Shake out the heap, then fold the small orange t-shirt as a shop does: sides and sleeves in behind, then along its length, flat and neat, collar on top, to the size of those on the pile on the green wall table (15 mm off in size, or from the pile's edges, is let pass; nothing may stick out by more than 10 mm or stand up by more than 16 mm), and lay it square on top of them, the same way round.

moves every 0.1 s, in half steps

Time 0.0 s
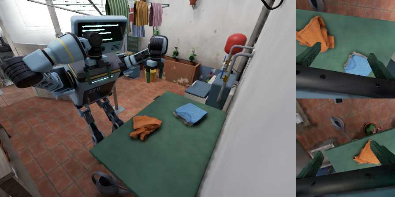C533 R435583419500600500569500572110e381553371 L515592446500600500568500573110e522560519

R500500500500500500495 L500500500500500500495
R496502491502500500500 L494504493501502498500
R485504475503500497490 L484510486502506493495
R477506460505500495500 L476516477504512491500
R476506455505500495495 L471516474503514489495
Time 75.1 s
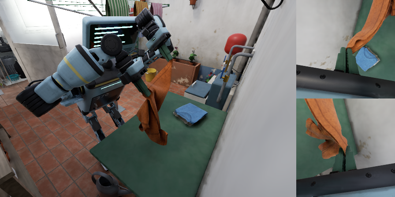C533 R502571359558581488563446444003e409566345 L529546403556571457443571543002e531546483

R532572519533490502500
R532570521533490502500
R535568524533490502500
R538564527533490502500
R539560531533488502500
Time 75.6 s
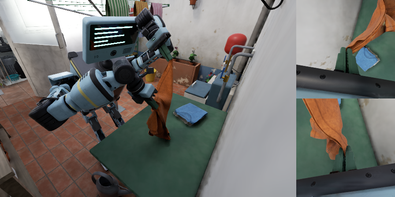C533 R512589366556581519570467436003e415580343 L529546403556571457443571543002e531547483

R539554531533490502500
R540550533533490502500
R540544533532490502500
R538538534529490501500
R536534534529492501500
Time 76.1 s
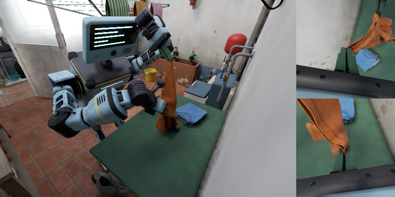C533 R522601374552572547576487436003e424592345 L529546403556571457443571543002e531547483

R535530532527492501500
R533524531523492502500
R530520527519494501500
R525516525516496500500
R514508515510498499500
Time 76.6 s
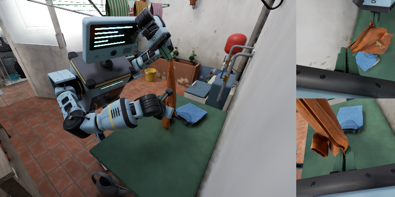C533 R530607381548562562580499439003e432600351 L529546403556571457443571543002e531547483

hold
hold
hold
hold
hold
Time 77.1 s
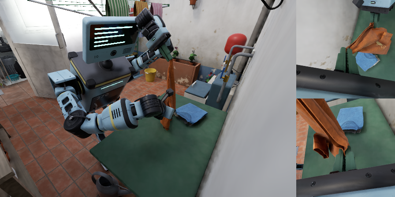C533 R530607382548561563580500440003e433601351 L529546403556571457443571543002e531547483

hold
hold
hold
hold
hold
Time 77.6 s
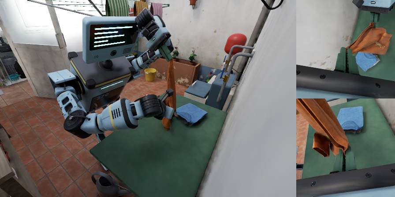C533 R530607382548561563580500440003e433601351 L529546403556571457443571543002e531547483

R499500502500500500517
hold
R500500500
hold
hold
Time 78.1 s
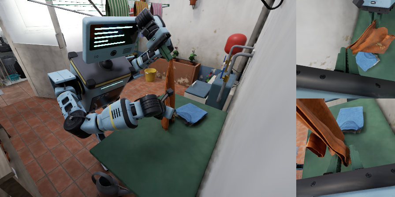C533 R530607382548562563580500440020e433601351 L529546403556571457443571543002e531547483

hold
hold
hold
hold
hold
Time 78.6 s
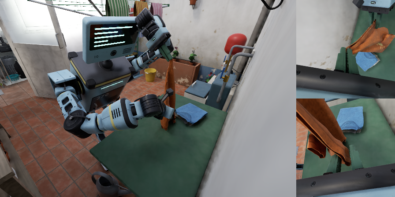C533 R530607382548561563580500440020e433601351 L529546403556571457443571543002e531547483

hold
hold
hold
hold
hold
hold
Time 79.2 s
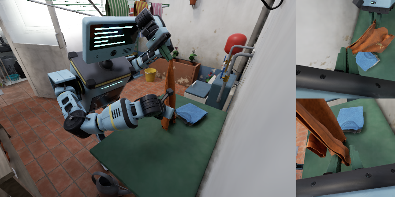C533 R530607382548562563580500440020e433601351 L529546403556571457443571543002e531547483

hold
hold
hold
hold
hold
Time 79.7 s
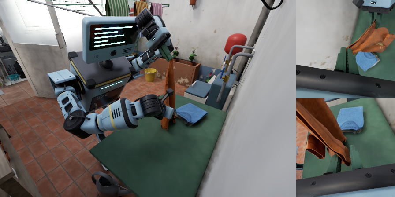C533 R530607382548561563580500440020e433601351 L529546403556571457443571543002e531547483

hold
hold
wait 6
R497496497
R495494495
R494492493
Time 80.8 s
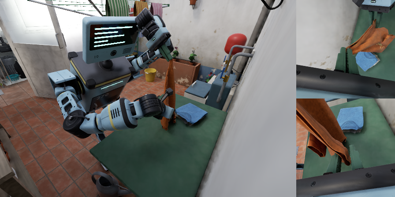C533 R529606381548562563580500440020e432600351 L529546403556571457443571543002e531547483

R496492493
R496492491
R494494491
R494494491
R494494493
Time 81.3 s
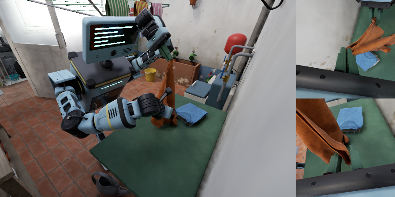C533 R528604379548561563580500440020e431599350 L529546403556571457443571543002e531547483

R497496497
hold
hold
hold
hold
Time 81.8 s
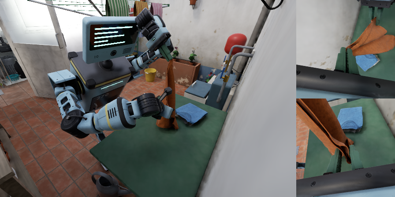C533 R528604379548561563580500440020e431599350 L529546403556571457443571543002e531547483

hold
hold
hold
hold
hold
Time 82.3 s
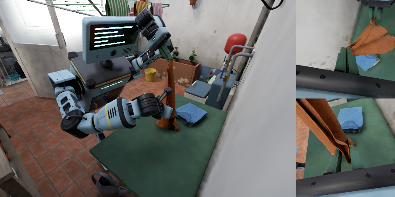C533 R528604379548561563580500440020e431599350 L529546403556571457443571543002e531547483

hold
hold
hold
hold
hold
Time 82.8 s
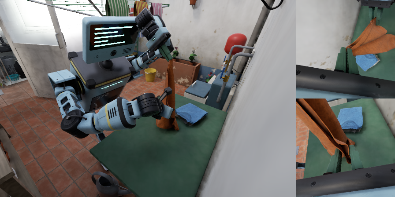C533 R528604379548561563580500440020e431599350 L529546403556571457443571543002e531547483

hold
hold
hold
hold
hold
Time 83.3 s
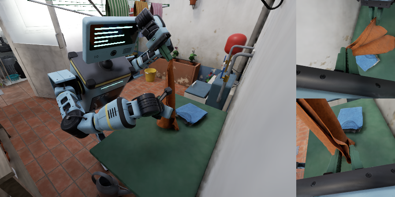C533 R528604379548561563580500440020e431599350 L529546403556571457443571543002e531547483

hold
hold
hold
hold
hold
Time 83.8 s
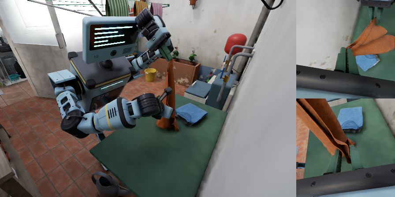C533 R528604379548561563580500440020e431599350 L529546403556571457443571543002e531547483

hold
hold
hold
R500500500500500500490
R500500500500500500490
R500500500500500500494
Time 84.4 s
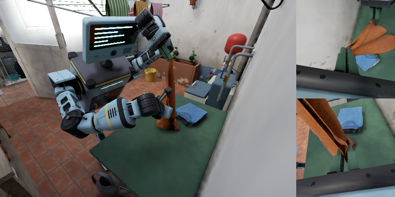C533 R528604379548561563580500440010e431599350 L529546403556571457443571543002e531547483

R500500500500500500495
hold
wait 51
R490496492494502500500
R479490483487504499500
R472486478484506500500
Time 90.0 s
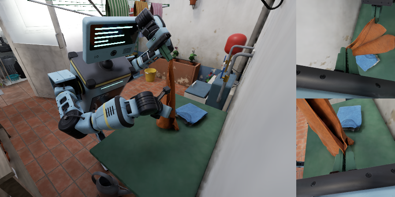C533 R526603377549564559579497438003e429598348 L529546403556571457443571543002e531547483

R469484477482506501500
R469480475477506500500
R466476474475506498500
R464474472475508498500
R463468470473508499500
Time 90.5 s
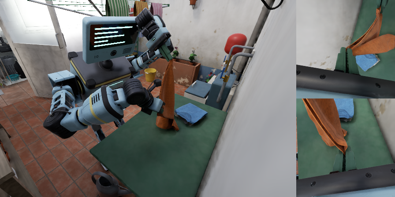C533 R517597370553574541575483436003e420591343 L529546403556571457443571543002e531547483

R463462470471508499500
R464458472471510499500
R464454474468510498500
R465450476468510498500e471450499
R467446477469510500500e476448504
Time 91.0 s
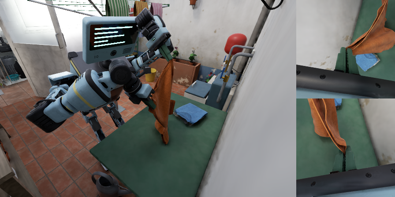C533 R507586363557581514568463437003e412580342 L529546403556571457443571543002e531547483

R467442477469510500500e479448507
R470440481469508500500
R473436482470508497500
R473434484470510497500
R476434486471510499500
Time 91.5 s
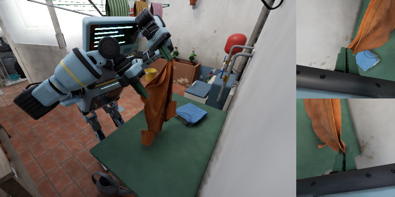C533 R499569358558580486562445444003e407567344 L529546403556571457443571543002e531547483

R479434489473508499500
R481436490475508498500
R483438492477508500500
R486442493479508499500
R489448497481506499500
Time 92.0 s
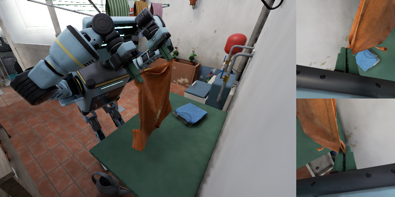C533 R494552355557574464558433453003e406556350 L529546403556571457443571543002e531547483

R489456497483504498500
R493474498
hold
R500500500500502500500
L500500500
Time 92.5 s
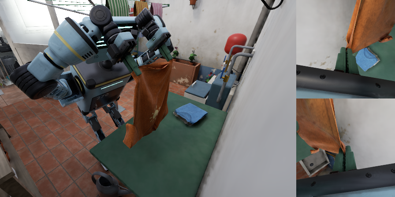C533 R492546355556571458556430457003e406552352 L529546403556571457443571543002e531547483

hold
hold
hold
hold
hold
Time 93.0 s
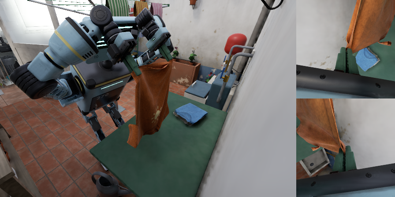C533 R492546355556571457556430457003e406552352 L529546403556571457443571543002e531547483

hold
hold
hold
hold
hold
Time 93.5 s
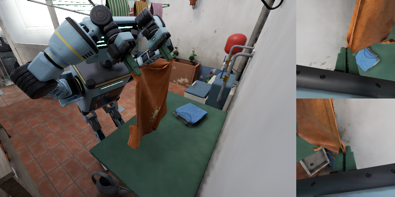C533 R492546355556571457556430457003e406552352 L529546403556571457443571543002e531547483

hold
hold
hold
hold
hold
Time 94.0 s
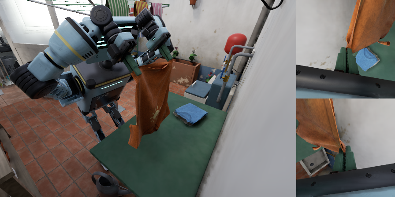C533 R492546355556571457556430457003e406552352 L529546403556571457443571543002e531547483

hold
hold
hold
hold
hold
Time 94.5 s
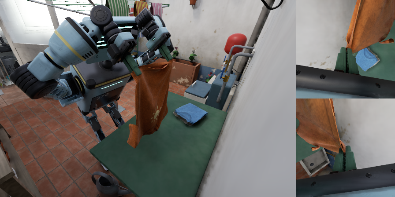C533 R492546355556571457556430457003e406552352 L529546403556571457443571543002e531547483

hold
hold
hold
hold
hold
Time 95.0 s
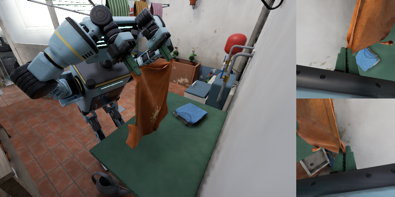C533 R492546355556571457556430457003e406552352 L529546403556571457443571543002e531547483

hold
hold
hold
hold
hold
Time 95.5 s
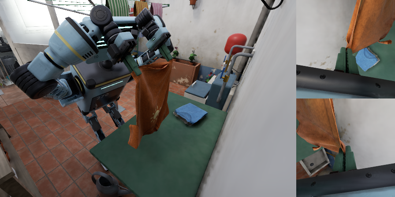C533 R492546355556571457556430457003e406552352 L529546403556571457443571543002e531547483

hold
hold
hold
hold
hold
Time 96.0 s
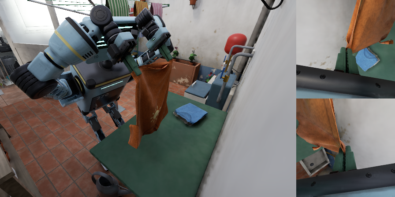C533 R492546355556571457556430457003e406552352 L529546403556571457443571543002e531547483

hold
hold
hold
hold
hold
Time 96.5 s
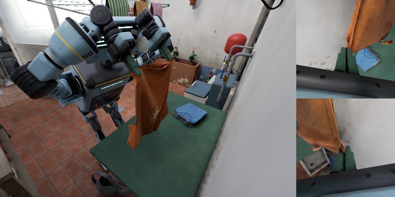C533 R492546355556571457556430457003e406552352 L529546403556571457443571543002e531547483

hold
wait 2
R500480500 L500480500
R500476500 L500476500
R500546502 L498548500
R502630500e473562451 L500632500
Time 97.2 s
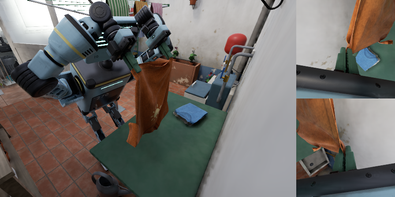C533 R492547356556571457556429457003e406553352 L529547403556571457443571542002e532547483

R503574495e485532475 L505574497
R501430498e509462527 L502428500
R496366507 L493366506
R494418508 L492420508
R501516498 L501516498
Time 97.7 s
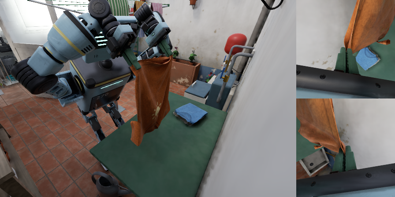C533 R492541356556571457556429457003e407549354 L528541404556571457443571542002e529544483

R506610492 L506608492
R503634495 L505632497
R498522500500498500500 L500524502
R497412503 L497414503
R496412507 L493412506
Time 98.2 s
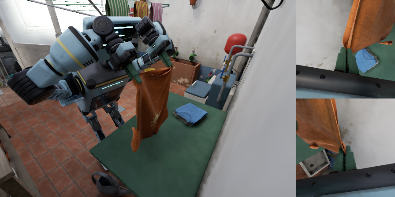C533 R493550355556571458556429457003e405554350 L529550402556571457443571542002e533549483

R499470502 L498470500
hold
L503502497
hold
hold
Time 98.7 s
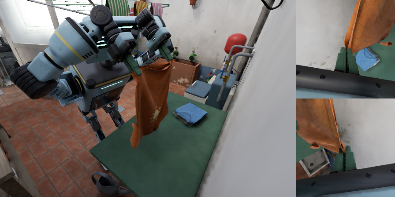C533 R493546355556571458557430457003e406552352 L529546402556571457443570543002e531547483

hold
hold
hold
hold
hold
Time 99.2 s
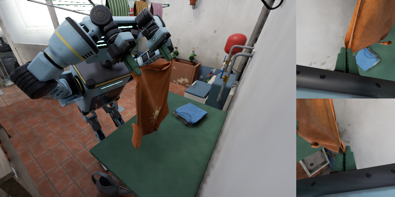C533 R493546355556571458557430457003e406552352 L529546403556571457443571543002e531547483

hold
hold
hold
hold
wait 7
B496500500
